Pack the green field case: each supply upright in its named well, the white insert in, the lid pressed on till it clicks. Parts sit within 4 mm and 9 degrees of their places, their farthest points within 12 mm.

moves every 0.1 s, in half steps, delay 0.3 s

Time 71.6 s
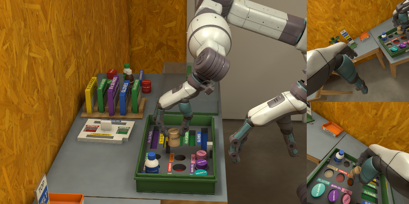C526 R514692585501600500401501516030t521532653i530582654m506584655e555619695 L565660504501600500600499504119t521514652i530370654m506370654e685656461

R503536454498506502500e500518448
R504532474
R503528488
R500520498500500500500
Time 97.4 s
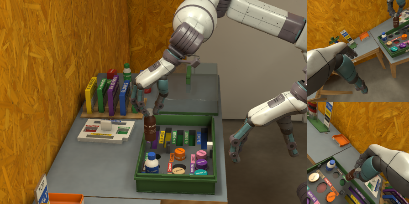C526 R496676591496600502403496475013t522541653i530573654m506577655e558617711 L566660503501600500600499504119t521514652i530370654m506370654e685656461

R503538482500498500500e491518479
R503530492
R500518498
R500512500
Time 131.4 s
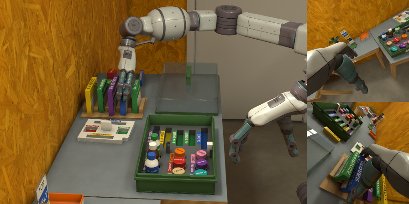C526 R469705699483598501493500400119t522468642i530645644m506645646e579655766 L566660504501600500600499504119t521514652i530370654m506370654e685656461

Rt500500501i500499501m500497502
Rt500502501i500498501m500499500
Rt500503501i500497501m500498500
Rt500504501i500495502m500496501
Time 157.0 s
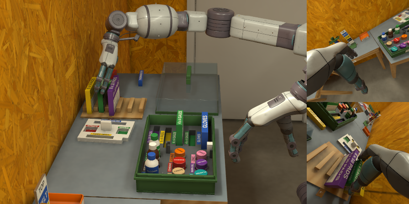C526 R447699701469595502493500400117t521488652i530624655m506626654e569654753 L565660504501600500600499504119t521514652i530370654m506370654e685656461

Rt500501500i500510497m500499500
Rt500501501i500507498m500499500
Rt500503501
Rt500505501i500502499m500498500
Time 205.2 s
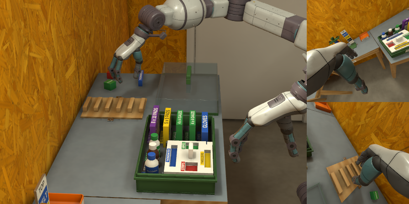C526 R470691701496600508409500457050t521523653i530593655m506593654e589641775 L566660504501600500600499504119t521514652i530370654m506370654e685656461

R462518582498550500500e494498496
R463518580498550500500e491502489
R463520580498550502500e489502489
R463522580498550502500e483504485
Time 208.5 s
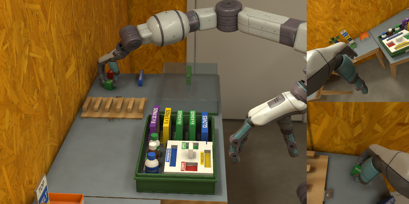C526 R447719751500600500419500559036t521530653i530586655m506587655e580650767 L566660504501600500600499504119t521514652i530370654m506370654e685656461

R500480500
R500472500
R500474500
R500482500
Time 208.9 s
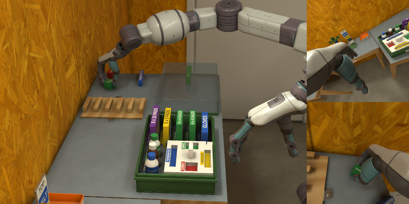C526 R447718751500600500419500559035t521530653i530585654m505586654e580650767 L565660504501600500600499504119t521514652i530370654m506370654e685656461

hold
hold
hold
R503496492
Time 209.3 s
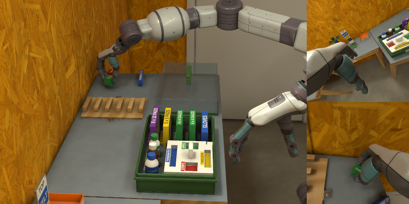C526 R447713751500600500419500559035t521530653i530585654m505586654e581649767 L566660504501600500600499504119t521514652i530370654m506370654e685656461

R509490481500498500500
R518482465500496500500e508484507
R525476450500494500500e511480509
R535468430500494500500e511478509
R542466417500492498500e513480509
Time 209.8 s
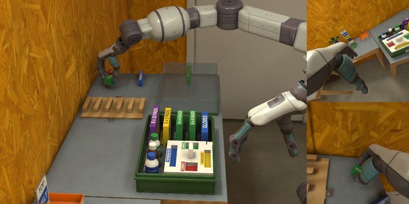C526 R448712749500600500419500558035t521530653i530585654m505586654e581648768 L565660504501600500600499504119t521514652i530370654m506370654e685656461

R544462411500492498500e512480507
R544460409498492498500e506480502
R546462409498490498500e502480498
R546462409498490498500e500480496
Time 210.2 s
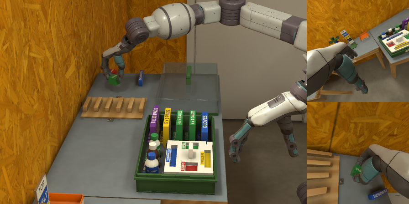C526 R454707738499600501417499555035t521530653i530585654m505586654e584644770 L566660504501600500600499504119t521514652i530370654m506370654e686656461

R546464409500492498500e497480492
R546466409500492498500e493478487
R544468407498490498500e491478485
R545470405498490498500e487480481
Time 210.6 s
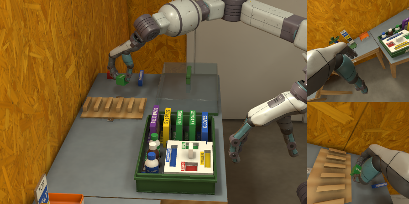C526 R465698716499600500413499548035t521530653i530585654m505586654e585639770 L566660504501600500600499504119t521514652i530370654m506370654e685656461

R547472405500492498500e484480477
R546474407500492498500e484482477
R546476407498490498500e482478473
R547480405498490498500e478482468
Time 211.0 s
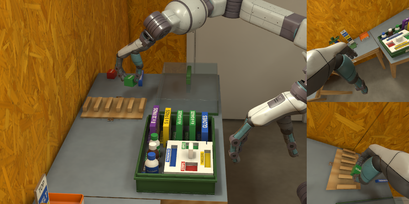C526 R475691696499600500410499543035t521530653i530585654m505586654e583635767 L566660504501600500600499504119t521514652i530370654m506370654e686656461

R549480405500490498500e476480464
R549482405500490498500e476478462
R547484405500490498500e475478458
R547488405500492498500e471484454
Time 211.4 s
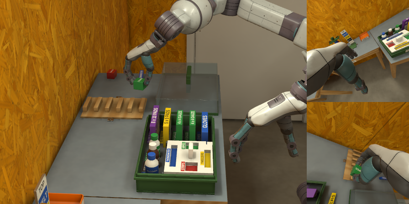C526 R485686676500600500407500537035t521530653i530585654m505586654e579631761 L566660504501600500600499504119t521514652i530370654m506370654e685656461

R549490405500492498500e471484452
R549492403498490500500e471484448
R549496405498490500500e472484444
R547496405500490498500e470484438
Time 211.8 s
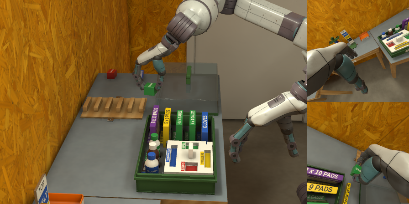C526 R496682656500600501405500530035t521530653i530585654m505586654e573627752 L566660504501600500600499504119t521514652i530370654m506370654e685656461

R547498403500490498500e470486436
R549502403500490500500e472486434
R549506405500492500500e473490432
R547506405498492500500e473494428
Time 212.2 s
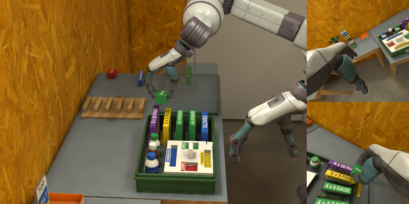C526 R507681635501600500403501523035t521530653i530585654m505586654e567623740 L566660504501600500600499504119t521514652i530370654m506370654e685656461

R547512405498490498500e475496426
R546520409500490498500e477498426
R542528417500492500500e479504430
R537534428500492500500
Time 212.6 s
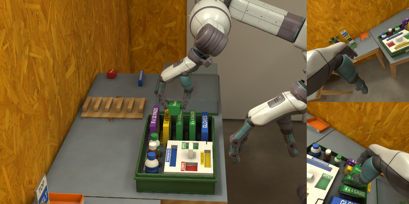C526 R517682614501600500401501517035t521530653i530585654m505586654e561621725 L566660503501600500600499504119t521514652i530370654m506370654e685656461

R528542448
R516542467498496500500
R509536483
R505530492e495514492
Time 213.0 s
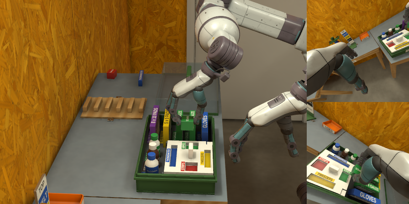C526 R527688596501600501401501510035t521530653i530585654m505586654e557621709 L566660503501600500600499504119t521514652i530370654m506370654e685656461

R502522498e498504496
R502514500e498506496
R500506500e498506498
Re500500498
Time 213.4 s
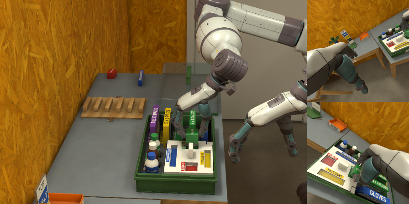C526 R529696591501600500400501508035t521530653i530585654m505586654e554626705 L565660504501600500600499504119t521514652i530370654m506370654e685656461

R500502500
hold
hold
hold
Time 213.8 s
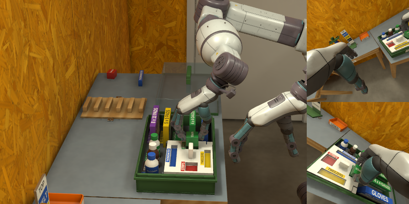C526 R529698591501600500400501509035t521530653i530585654m505586654e554626704 L566660504501600500600499504119t521514652i530370654m506370654e686656461

R500506500
R500512500502498500500
R500514500
R500514500
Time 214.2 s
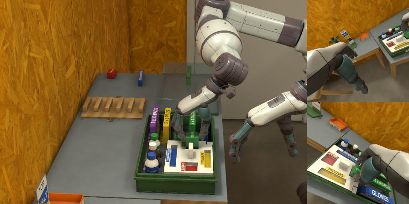C526 R529698591501600500400501508035t521530653i530585654m505586654e554626704 L566660504501600500600499504119t521514652i530370654m506370654e685656461

R500512500
R500508500
hold
hold
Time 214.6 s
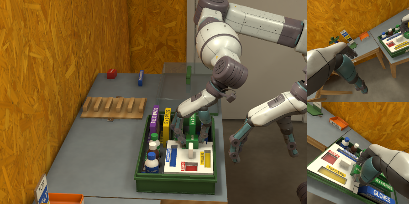C526 R529701591501600501400501508035t521530653i530585654m505586654e554628704 L566660503501600500600499504119t521514652i530370654m506370654e685656461

hold
R500504500t501508498i500495499m500497499
R500510502t499500500i500499500m500499500
Rt500499500i500501500m500501500
R500504500i500501500
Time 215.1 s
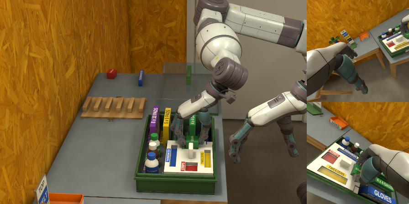C526 R529702591501600501400501508035t521530653i530585654m505586654e554628704 L566660504501600500600499504119t521514652i530370654m506370654e685656461

Rt501500500i500502500m500502500
Rt500499500m500502500
Rt500498500i500503500m500503500
Rt500498500
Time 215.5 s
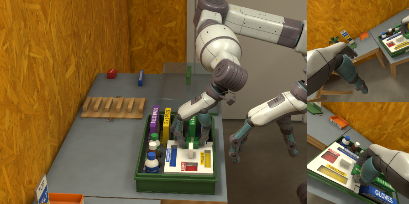C526 R529703591501600501400501508038t521528653i530587654m505587654e553629704 L566660504501600500600499504119t521514652i530370654m506370654e685656461

R500498500t500498500
R500488500
R500474504500502500500
R495458514500508500500e510470507
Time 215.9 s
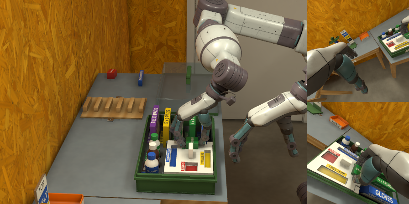C526 R529703591501600501400501508043t521526653i530590654m505590654e553629704 L566660504501600500600499504119t521514652i530370654m506370654e685656461

R492446524500516500500t500502500i500499500m501498500
R487446539500526500500t500506500i500495500m501495500
R483456551500534498500
R480470557500536496500t500505500i500495500m500495500
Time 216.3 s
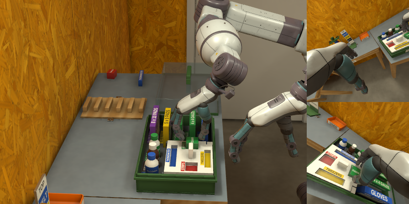C526 R528696593501600501401501512044t521526653i530590654m505590654e554626705 L565660504501600500600499504119t521514652i530370654m506370654e685656461

R480480559500536498500t500504500i500495500m500495500e508488523
R480488559500538498500t500504500i500495500m500495500e509488521
R480492557500538498500t500502500i500499500m500499500
R480496557500538498500t500507498i500496499m500498499
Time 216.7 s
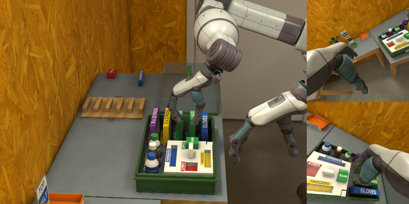C526 R525688604503600500406503535032t522532653i530585655m506584654e556622709 L566660504501600500600499504119t521514652i530370654m506370654e685656461

R480498557500536498500t500501500i500499500m500499500e511480515
R482498559500536498500t500504499i500497499e517464515
R482494559500538500500t501507499i500495499m500497500e515474519
R482496557500538498500t500499500i500501500m499500500e508494523
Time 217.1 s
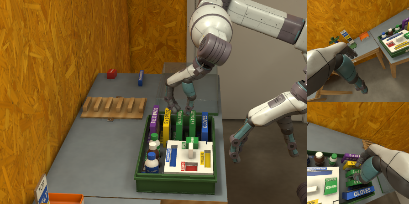C526 R521686616503600498420504560023t522537653i530580654m506581654e558621714 L566660503501600500600499504119t521514652i530370654m506370654e685656461

R480500557500536498500m500501500e507498518
R480498557500536498500e515476517
R482498557498538500500e517470513
R482494557498538500500e513484517
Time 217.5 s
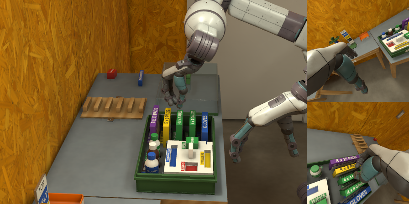C526 R517685629504600496440506579018t522540652i530578654m506579654e561616719 L566660503501600500600499504119t521514652i530370654m506370654e686656461

R482498559500536500500
R480500559500536500500
R480504559498536498500e506504522
R482510557498536500500e513486517
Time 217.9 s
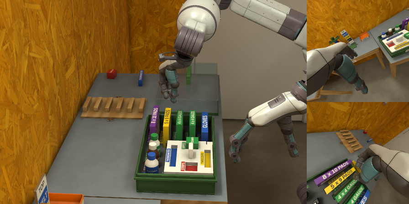C526 R513685641503600493464507593024t521536653i530580654m506581654e564613723 L566660503501600500600499504119t521514652i530370654m506370654e685656461

R484516557498538500500e513482513
R484530557500538500500
R482544555500536500500
R485564545500528500500
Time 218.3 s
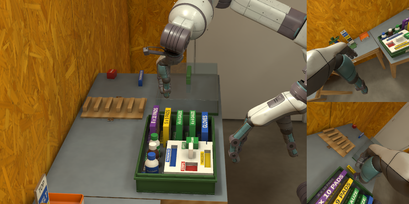C526 R509686652501600491487509599024t521536653i530580654m506581654e566613728 L565660504501600500600499504119t521514652i530370654m506370654e686656461

R490572529500518500500
R495566514500508500500e490528501
R498552504
R500534500
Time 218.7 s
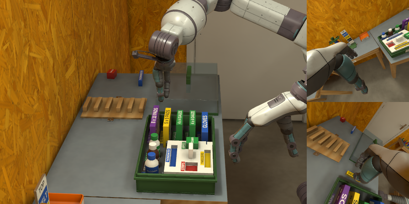C526 R505697664499600491514510599024t521536653i530580654m506581654e566617732 L565660504501600500600499504119t521514652i530370654m506370654e686656461

R502524500
R500514500
R500508500
R500502500
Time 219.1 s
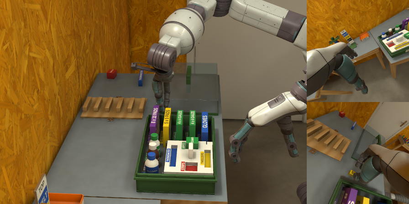C526 R505707665498600490516510598024t521536653i530580654m506581654e564622732 L566660503501600500600499504119t521514652i530370654m506370654e686656461

hold
hold
R500514498
R498530496500498500500
R498540498
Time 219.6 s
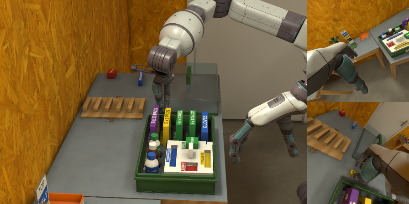C526 R505709665498600490516510598024t521536653i530580654m506581654e563623732 L566660503501600500600499504119t521514652i530370654m506370654e686656461

R498540500m500499500
R500532500t500503500i500497500m500495500
R500520500e498504498
R500510500i500497500m500495500
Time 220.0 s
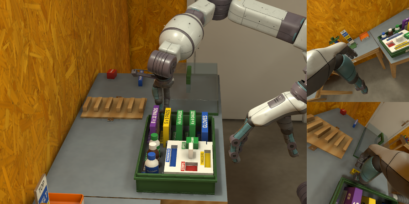C526 R504714665499600491515510598024t521536653i530580654m506581654e562626732 L566660503501600500600499504119t521514652i530370654m506370654e686656461

R500504498t500503500i500497500m500495500
Ri500497500m500499500
Rt500498501i500497501m500501500
Rt500499500i500501500m500499500
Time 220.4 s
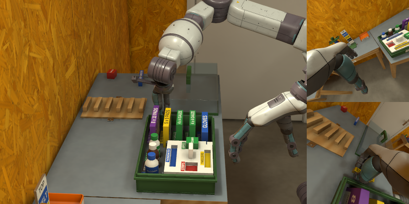C526 R504719665498600491515510598018t522539653i530578654m506576654e562628731 L566660504501600500600499504119t521514652i530370654m506370654e685656461

Rt500507498i500497499m500496499
Rt501515496i500493497m500494498
Rt501518494i500489496m500493497
R500496500t501516495
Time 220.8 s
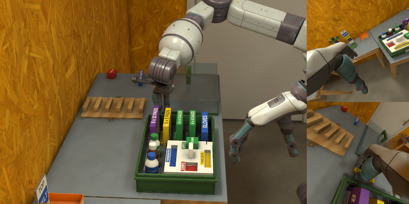C526 R504719665498600490515510598017t522538653i530576655m506575655e561628731 L566660504501600500600499504119t521514652i530370654m506370654e685656461

R500490500t501516495m500493497
R500478500
R500470500
R500472500
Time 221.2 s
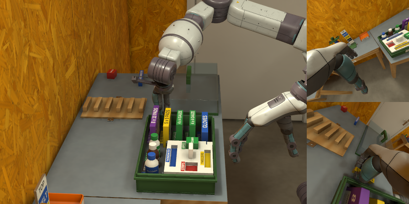C526 R504719665498600490515510598012t522541652i530575654m506574654e561628731 L566660504501600500600499504119t521514652i530370654m506370654e685656461

R500482500
R500492500
hold
hold
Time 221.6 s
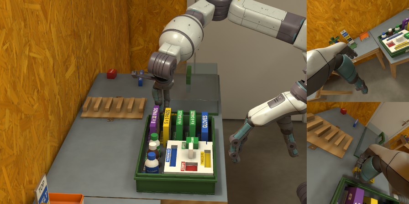C526 R504714665498600490515510598013t522541652i530575654m506574654e562626732 L566660504501600500600499504119t521514652i530370654m506370654e685656461

R500490500
R500476500
R500454500e510474503
R502436498500498500500e512462499
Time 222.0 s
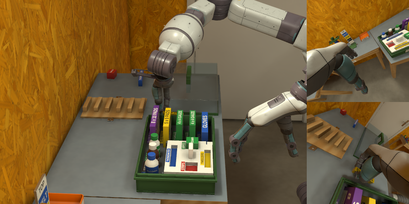C526 R504713665498600490515510598013t522541652i530575654m506574654e563626732 L565660504501600500600499504119t521514652i530370654m506370654e685656461

R505414484500492500500e514456497
R510406469500484500500e513454489
R518416447500474500500e510452477
R523434429500466500500
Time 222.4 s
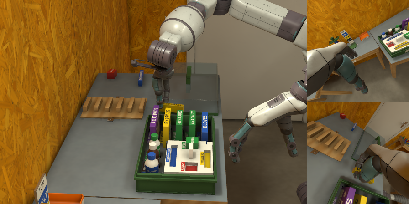C526 R505702664498600490514510599013t522541652i530575654m506574654e564621732 L565660504501600500600499504119t521514652i530370654m506370654e685656461

R526452420502462500500
R526468420502462498500
R526480420500462498500e495480460
R525486422500462500500e495482458
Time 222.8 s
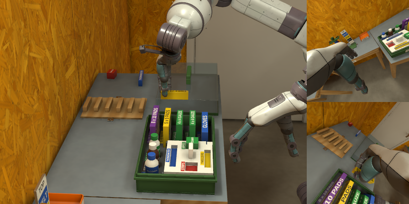C526 R509685652500600490493510599013t522541652i530575654m506574654e566611728 L566660503501600500600499504119t521514652i530370654m506370654e686656461

R527490420500462502500e495486462
R527494420500462500500e493492461
R526496420500460500500e495490462
R526498420498460500500e495492462
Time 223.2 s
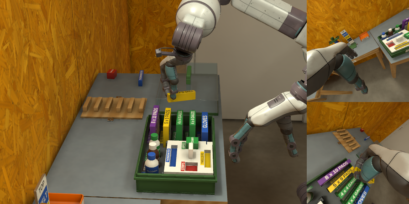C526 R515681635503600492465508593013t522541652i530575654m506574654e565607719 L565660504501600500600499504119t521514652i530370654m506370654e685656461

R527498420498462502500
R527500422500462502500
R527502422500462500500
R526504420500462500500e495496456
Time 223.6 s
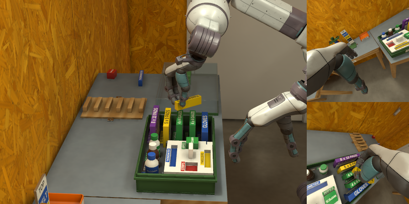C526 R521680617505600494440508579013t522541652i530575654m506574654e564604710 L565660503501600500600499504119t521514652i530370654m506370654e685656461

R526506420498462500500
R527506420498460502500
R527510422498460502500
R525512422498462502500
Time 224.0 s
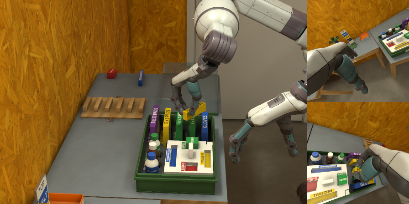C526 R527681600506600496420507559013t522541652i530575654m506574654e562604700 L565660504501600500600499504119t521514652i530370654m506370654e685656461

R526518420500462500500e481538461
R525524422500462500500e479546460
R523530427498466500500
R522534435498468502500
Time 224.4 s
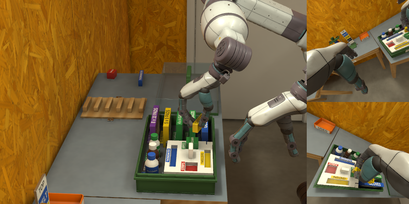C526 R533683583506600498406506533013t522541652i530575654m506574654e560606691 L566660504501600500600499504119t521514652i530370654m506370654e685656461

R517540449498474502500t501515496m501492497
R513542463498482500500
R507540480498490500500
R503532492e497512492
